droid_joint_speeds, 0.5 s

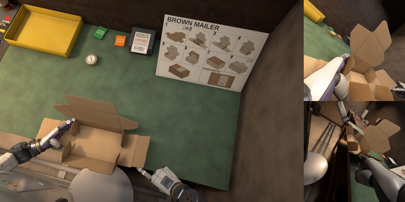R joints -64 64 11 117 104 -30 -87, 205 -328 945, 3 7 -100, 42 90 8, 0, tips 27 83 87, 30 140 101, 5 41 64, -10 38 59, -21 37 54. L joints -28 20 -19 87 139 -44 -55, 275 55 931, 1 -100 -8, -100 0 -2, 96, tips -26 23 104, 26 -138 103, 5 -143 112, -16 -136 107, -31 -125 83. Torso joints 926. Base. Camera 208 -291 1871, 32 7 -94, 25 -97 1

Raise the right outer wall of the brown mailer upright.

[0.93, 0.23, -0.65, 0.15, -0.47, -0.37, 0.51, 1.00, 0.000, 0.000, 0.000, -0.023, 0.009, -0.013, 0.000, 0.000, 0.000, 0.000, 0.000, 0.000, 0.000, 0.000, 0.000, 0.00, 0.00, 0.00, 0.00, 0.00, 0.00, 0.00, 0.00, 0.032, 0.005, 0.013, 0.000, 0.000, 0.000, 0.000, 0.000, 0.000, 0.000, 0.000, 0.000, 0.000, 0.000, 0.000, 0.001, 0.000, 0.000, 0.000]
